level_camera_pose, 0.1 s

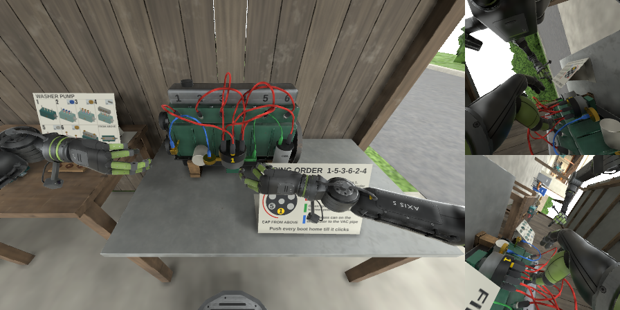R 69 356 334, -45 19 87, -89 -7 -44, 68, tips 15 5 124, 23 88 126, 6 88 125, -10 41 66, -21 39 60. L -263 297 327, 65 39 65, -72 7 69, 68, tips 15 -5 124, 24 -88 125, 7 -88 125, -10 -40 66, -22 -39 59. Base. Head 0 41. Camera 677, 0 66 75, 100 0 0
R517589333455519587411493456068t500500500i500500500m500500500r500500500l500500500 L434574332565539565428507569068t500500500i500500500m500500500r500500500l500500500 B500500500 E500500

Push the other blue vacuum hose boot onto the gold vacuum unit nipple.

R527581330448526582415494448068 L440569328565542564428506569068r500500499l500500499
